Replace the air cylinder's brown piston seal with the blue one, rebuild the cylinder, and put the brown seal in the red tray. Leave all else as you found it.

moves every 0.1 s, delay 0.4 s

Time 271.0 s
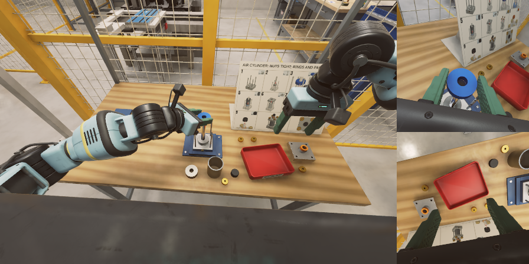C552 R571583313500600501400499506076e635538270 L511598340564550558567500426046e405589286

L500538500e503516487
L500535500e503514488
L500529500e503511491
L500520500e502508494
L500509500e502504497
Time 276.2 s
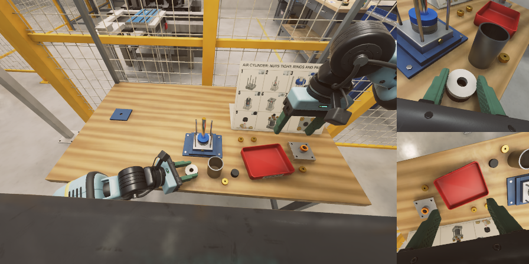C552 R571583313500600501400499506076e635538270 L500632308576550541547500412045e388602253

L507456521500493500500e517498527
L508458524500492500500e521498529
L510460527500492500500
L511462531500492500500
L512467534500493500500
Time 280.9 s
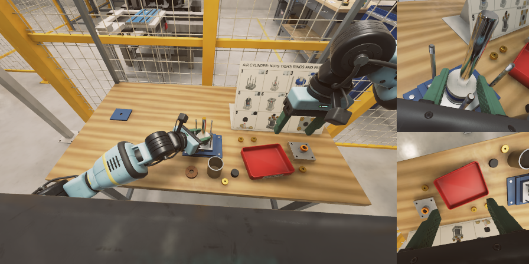C552 R571583313500600501400499506076e635538270 L512623340564550558567500426052e411608271

R487508499e493499508 L489498490
R473517498e486501517 L478496480
R463523496 L472495475
R459527496 L469494475500500500508
R458527496 L464492478499500501500
R457527496500501500500 L459493482498500503500e459474484
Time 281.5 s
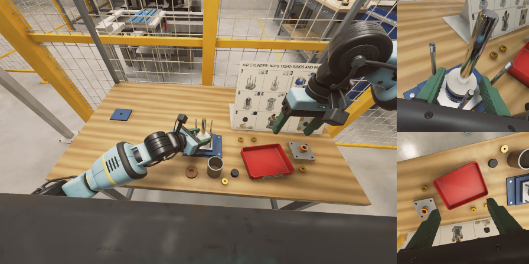C552 R567585313499600501400499506076e631539273 L508623337564551558567500426056e405607267

R457527496 L454493491496500504500e458464490
R457527496 L451494500495500505500e460458493
R457528496 L450494505494501507500
R459527497500501500500 L449494507493501508500
R466522497 L449494509492500508500
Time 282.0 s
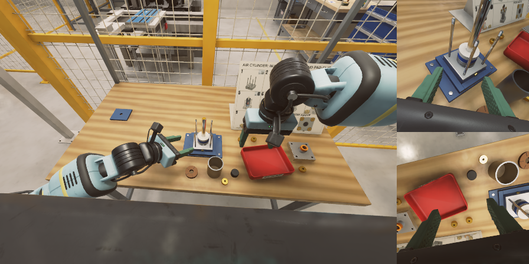C552 R545600311500600500400500507076e616545288 L489619325562554557567500426064e385596257

R475516497 L450494510492500508500
R487508498 L451494511493500508500
R496502500 L453495511494500507500
L460495509496500505500
R500500500 L470496507498500503500
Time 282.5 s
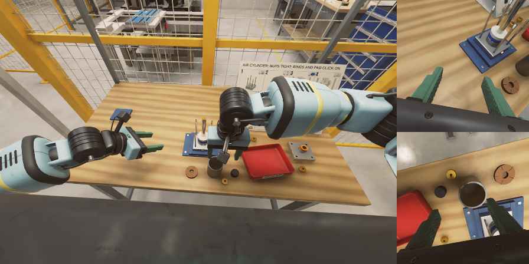C552 R523614309500600500400500508076e598553297 L460615328554568549567500426064e369573253

L483498504
hold
L500500500499500500500
hold
hold
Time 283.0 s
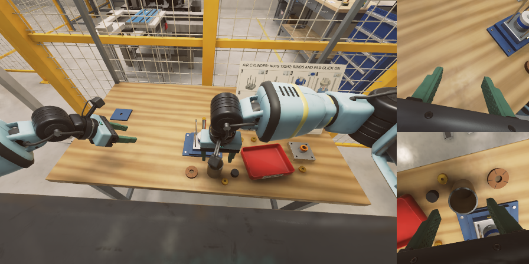C552 R521615309500600500400500508076e597554297 L439612333547577544567501426064e365563249

R500512500
R500524500e499509499
R500525500
R500519500
R500511500
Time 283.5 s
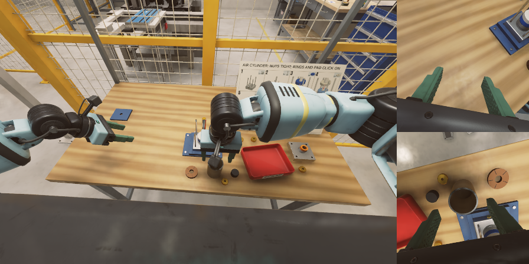C552 R521616309500600501400500508076e597555297 L438612333547577543567500426064e365563250

hold
R499500500
hold
R500500500500500500460
R500500500500500500460
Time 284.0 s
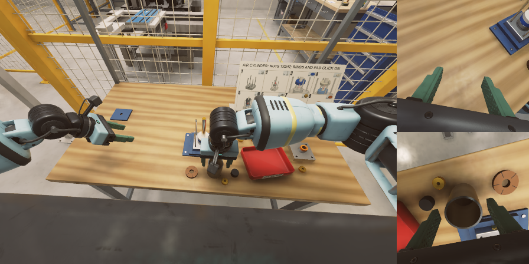C552 R521626309500600500400500508076e596558297 L438613333547577543567500426064e365563250

R500500500500500500460
R500500500500500500460
R500500500500500500490
R500500500500500500490
R500500500500500500490
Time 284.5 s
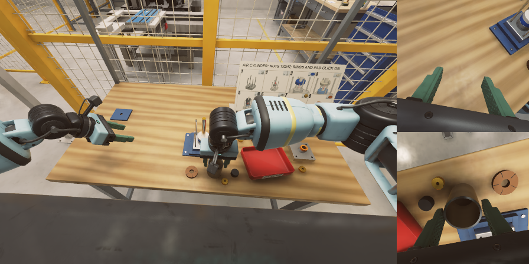C552 R521626309500600500400500508056e596558297 L438613333547577543567500426064e365564250

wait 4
R500488500
R500475501
R499464503
R498459507
R496456513
R494456518
R492458522
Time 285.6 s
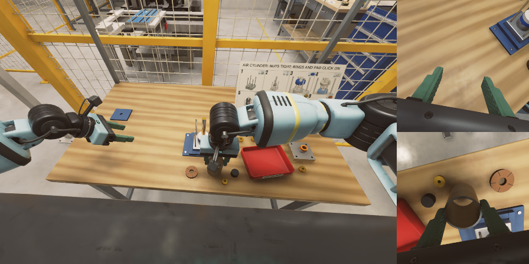C552 R521619309500600500400500508055e597553297 L438612333547577543567500426064e365563250

R491460524
R491461526
R491463529
R490465531
R489469532
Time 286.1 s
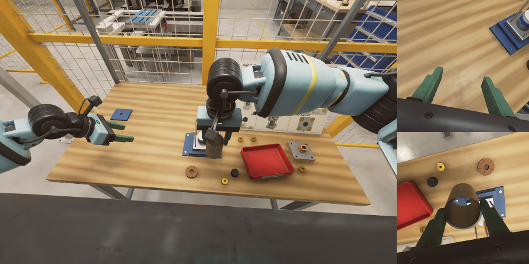C552 R518595318500600500400500508055e592541299 L438613333547577543567500426064e365564250

R489485530
R491505525
R495527515
R499541505
R501547500
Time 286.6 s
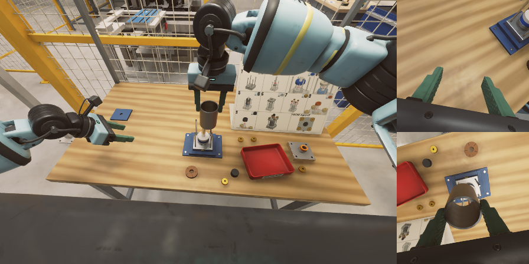C552 R512576334500600500400500508055e580533301 L438613333547577543567500426064e365564250

R501546499
R500537499
R500525499
R499512500
R500504500
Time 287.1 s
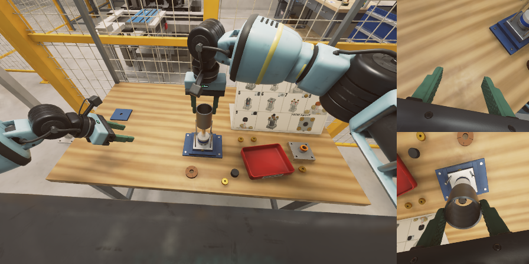C552 R511594340500600500400500508055e578544302 L438613333547577543567500426064e365563250

hold
hold
R497504500500500496500
R494509501500500492500
R495509500500500493500
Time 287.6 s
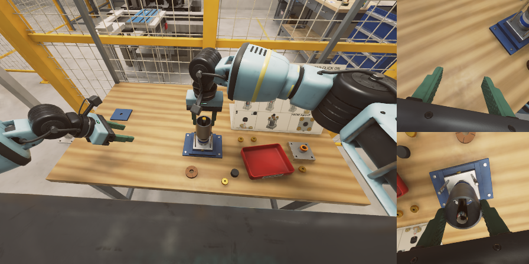C552 R510604339500600500400500508055e578548302 L438612333547577543567500426064e365563250

R498506500
R503503500
R506502500500500502500
R508504499500500508500
R508505499500500513500e532506497
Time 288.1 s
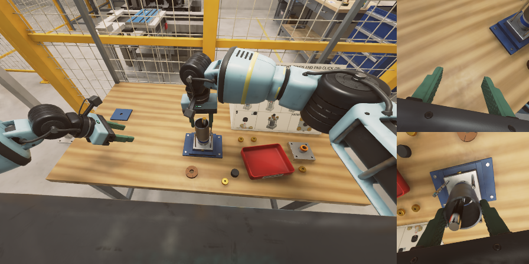C552 R509607340509600500401509508055e572548302 L438613333547577543567500426064e365563250

R506504499501500510500
R503503500
R498502500
R495502501
R496502500500500496500
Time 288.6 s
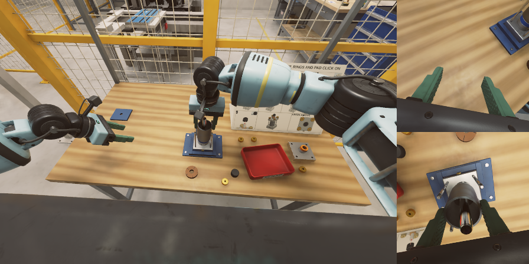C552 R512609339494600501400494508055e583550301 L438612333547577543567500426064e365563249

R499503500500500495500
R500502500500500497500
hold
hold
R497505500499500497500
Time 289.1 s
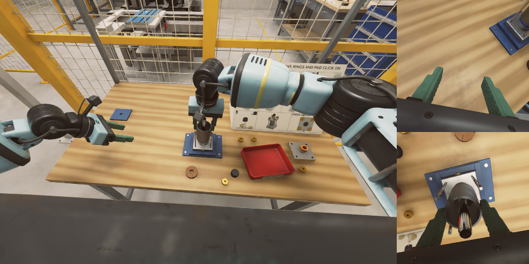C552 R511611339499600501400499508055e579550302 L438612333547577543567500426064e365563249

R495510500499500495500
R496511500
R498508500500500499500
R501505500
R504503500
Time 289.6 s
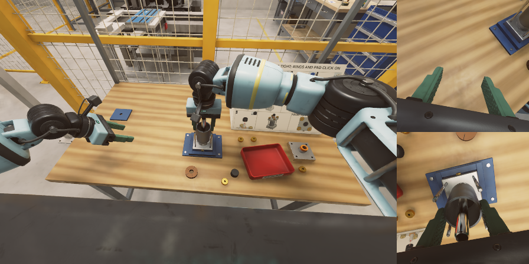C552 R510613339503600500400503508055e575551302 L438612333547577543567500426064e365563249

R504503500500500503500
R502504500501500504500
R501503500501500503500
R500501500500500501500
hold
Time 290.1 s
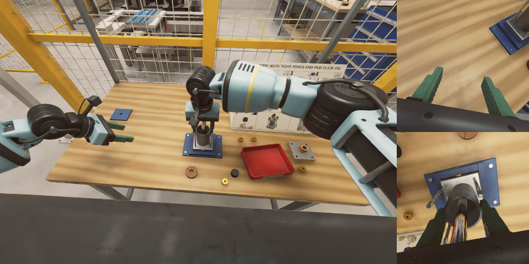C552 R511616339502600500400502508055e577552302 L438612333547577543567500426064e365563249

hold
R500502500500500500511
hold
hold
L500500500
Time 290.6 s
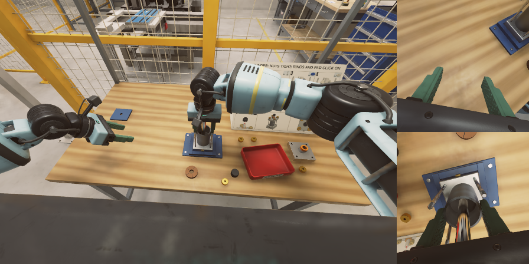C552 R511616339500600500400500508055e578553302 L438612333547577543567500426064e365563249

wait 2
R500487500
R500474500
R500465500
R500463500
R500461500
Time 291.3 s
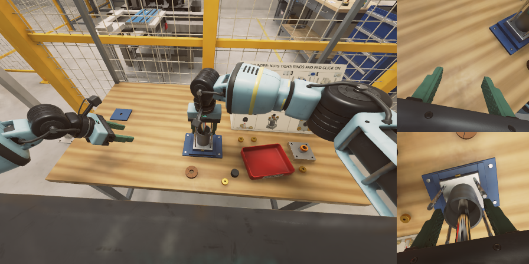C552 R511616339500600500400500508066e578552302 L438612333547577543567500426064e365563249

R503464500500500500538
R517472499
R533483497
R545497496
R550509495
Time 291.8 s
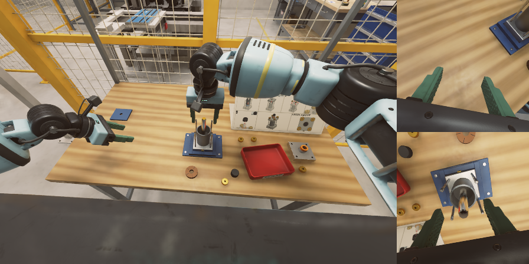C552 R511596339500600501400500508069e579542302 L438612333547577543567500426064e365563249

R551517495
R550519495
R550520495
R550520496
R549520495
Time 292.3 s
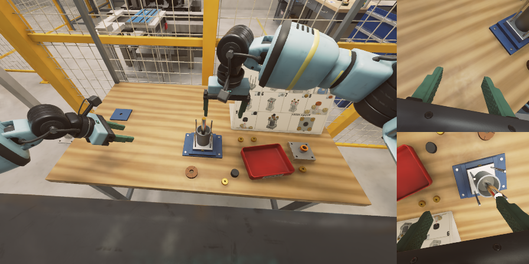C552 R532593337499600501400499508104e601542296 L438612333547577543567500426064e365563249

R549520495e532505476
R549521496
R549521496
R549522495499500500500
R549522495
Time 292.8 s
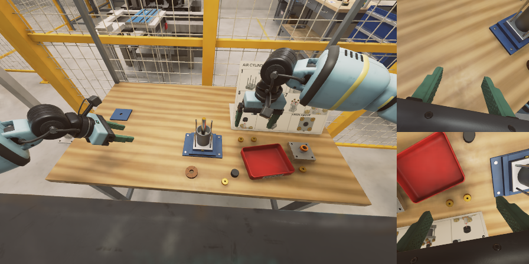C552 R560604335500600501400500507104e621547284 L438612333547577543567500426064e365563249

R549521496
R549521496
R549521496
R547521496
R541519496e509501485
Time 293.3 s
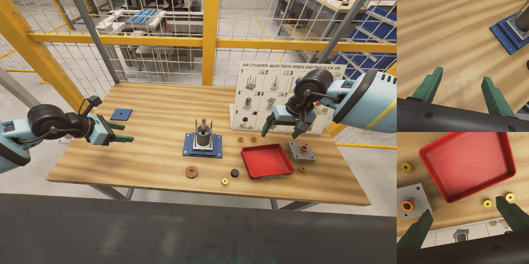C552 R587616332500600500400500507104e634552270 L438612333547577543567500426064e365563249

R532514497
R517507499
R505503499
hold
hold
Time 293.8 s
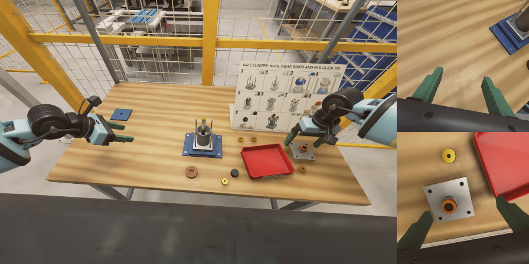C552 R612627331500600500400500507104e640554261 L438612333547577543567500426064e365563249

R500512500
R500523500500499500500
R500525500
R499519500
R499511500
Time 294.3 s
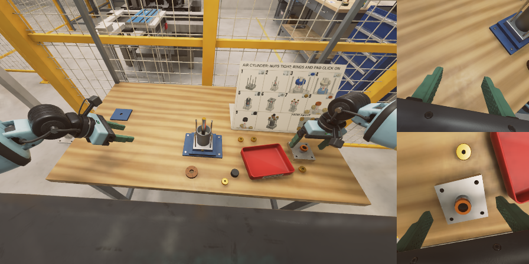C552 R615631330500600500400500507104e641555261 L438612333547577543567500426064e365563250

hold
hold
R500499500501500500460
R500499500500500500460
R500500500500500500460
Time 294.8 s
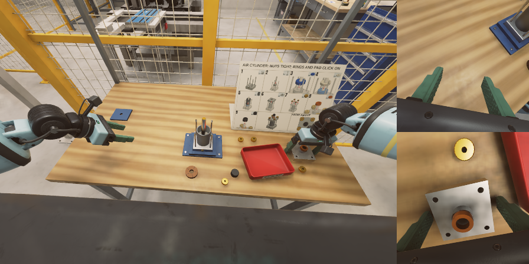C552 R615639330500600500400500507104e639558262 L438612333547577543567500426064e365563250

R500500501500500500460
R500500500500500500490
R500500500500500500490
R500500500500500500490
hold
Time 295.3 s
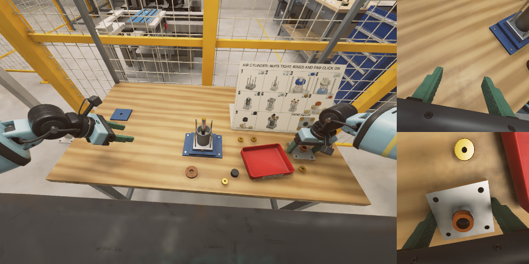C552 R615639330500600500400500506084e639558262 L438613333547577543567500426064e365563250

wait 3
R500488500
R498475501
R488464502
R476460502
R464462504
R456468504e490489518
R452472504e487489521
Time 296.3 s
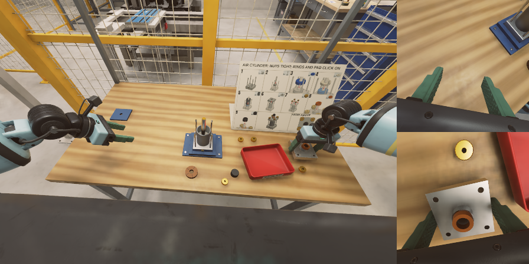C552 R614632330500600500400500507084e640555261 L438612333547577543567500426064e365563249

R451474504e484491523
R450476504e481493525
R451477505e478493526
R450477505e476492526
R450477505500501500500e473491527
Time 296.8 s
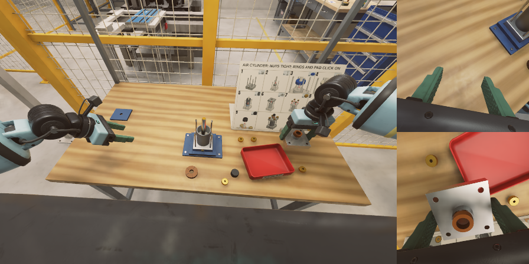C552 R592614332500600500400500507084e634549270 L438612333547577543567500426064e365563249

R450479505e470491527
R450478505e468490525
R449479504e465490524
R449481504e463490522
R449481505
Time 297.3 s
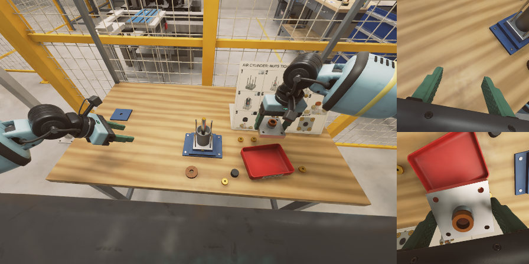C552 R564602335500600500400500508084e620545285 L438613333547577543567500426064e365563249

R449481505
R448484505
R448487505
R452499504
R460510503501500500500
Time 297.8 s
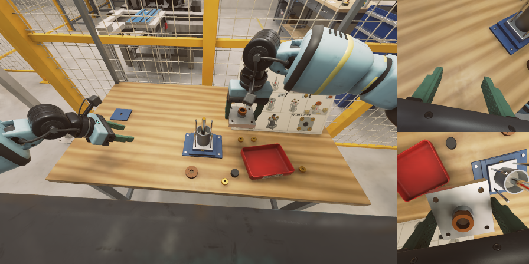C552 R536591337500600500400500508084e599540297 L438612333547577543567500426064e365563249

R478514502
R494511501
R501506500
hold
hold
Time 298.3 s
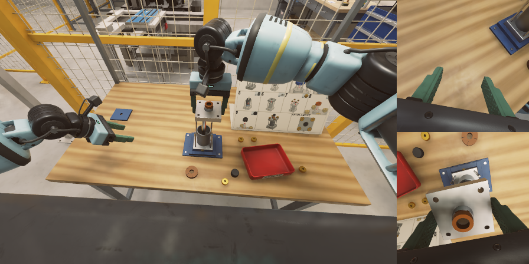C552 R511590339500600500400500507084e578540302 L438613333547577543567500426064e365563249

R500499500
hold
R501501500
R501504500500501500500
R501508500
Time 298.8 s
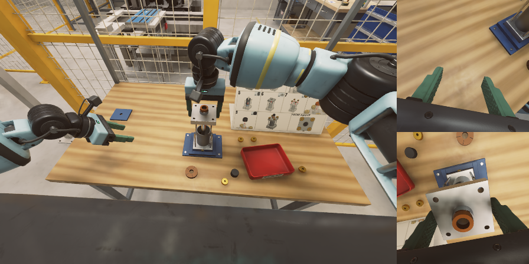C552 R510593339500600501400500508084e578541302 L438612333547577543567500426064e365563249

R500512500
R500519499
R500523500
R500519500
R500512500
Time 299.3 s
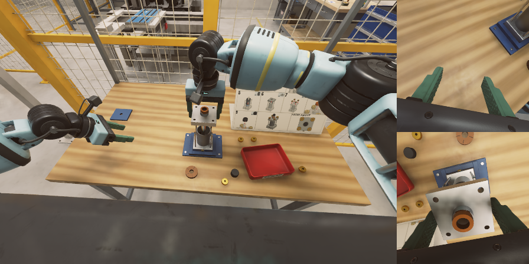C552 R511596339500600500400500508084e578543302 L438612333547577543567500426064e365563249

R500508500
R500506500
R500503500
hold
hold
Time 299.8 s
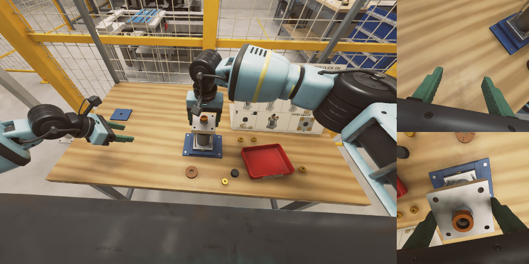C552 R511606339500600500400500508084e578548302 L438612333547577543567500426064e365563249

R500504500
R501510501
R501512501
R501514500
R501514500
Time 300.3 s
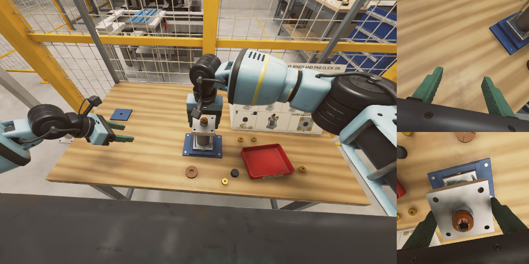C552 R511607339500600500400500508084e578549302 L438612333547577543567500426064e365563249

hold
hold
hold
R501508501
R501504502
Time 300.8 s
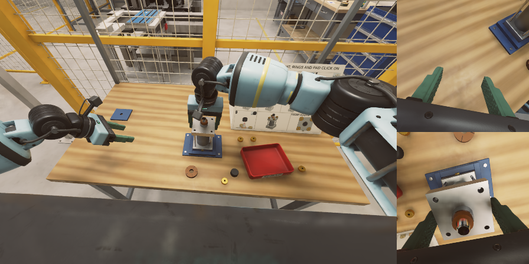C552 R510609340497600501400497508084e579550302 L438613334547577543567500426064e365564250

R500503502
R499503501
hold
R499504500
R500504499
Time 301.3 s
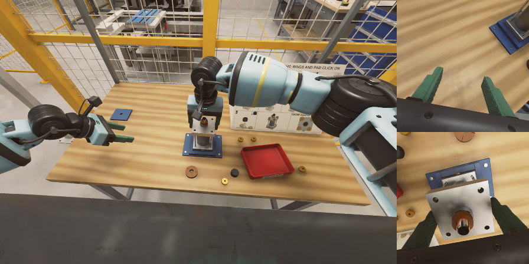C552 R511609340499600501400499508084e579550302 L438612333547577543567500426064e365563250

hold
R501503499
R502503499
R502503500
R502503501
R501503502
hold
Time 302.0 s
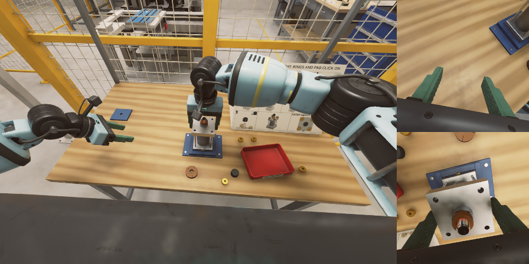C552 R511609339499600501400499508084e579550302 L438612333547577543567500426064e365563249

R501503501
hold
R501503500
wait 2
R501503502
R501503503
R500503502
R499503502
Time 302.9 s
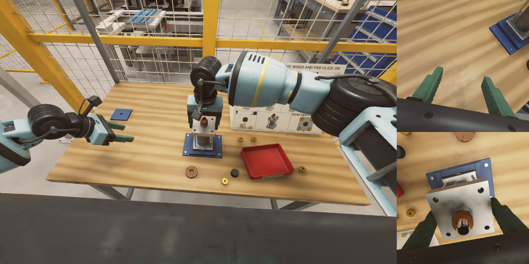C552 R511609339499600501400499508084e579550302 L438612333547577543567500426064e365563250

R498503500
R498503499
R499503498
R501503498
R502503498
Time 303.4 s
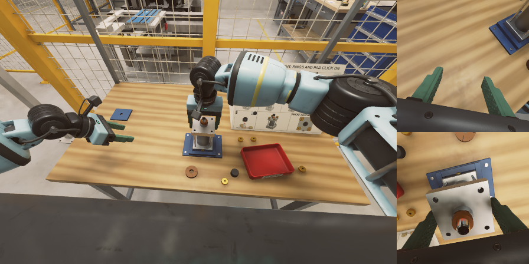C552 R510609340499600501400499508084e578550302 L438612333547577543567500426064e365563250

R503503499
R503502500
R502499502
R500499503
R499499502
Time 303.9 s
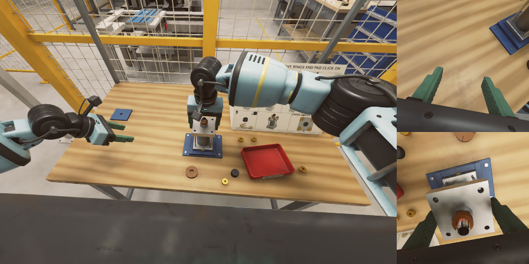C552 R511610339500600501400500508084e579550302 L438613333547577543567500426064e365563249

R499499501
R499499500
hold
hold
R500504500
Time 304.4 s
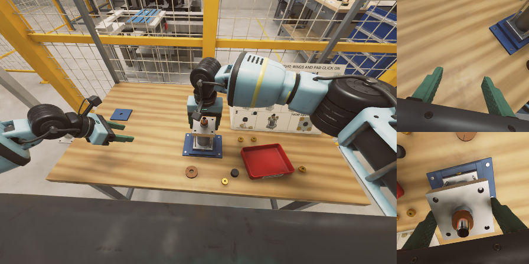C552 R511610340500600500400500508084e578550302 L438612333547577543567500426064e365563250

R500509499
R500507500
R500501500
hold
hold
R500501500500500500511
